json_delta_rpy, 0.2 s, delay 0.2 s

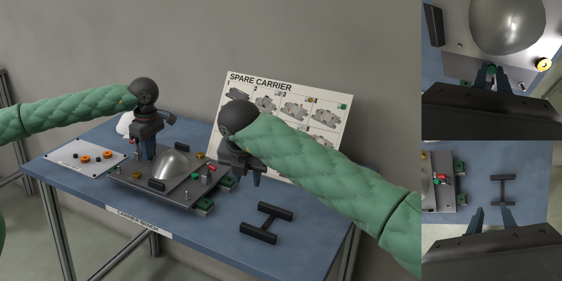R 732 -63 175, 38 10 -92, 25 -97 0, 37. L 812 336 72, 0 0 -100, -100 -5 0, 21. Base. Camera 12 -466 726, 72 51 -48, 57 -82 -1

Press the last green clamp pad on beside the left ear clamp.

{"left": {"position": {"x": 0.4, "y": 0.2, "z": -3.8}, "grip": 0.13}}
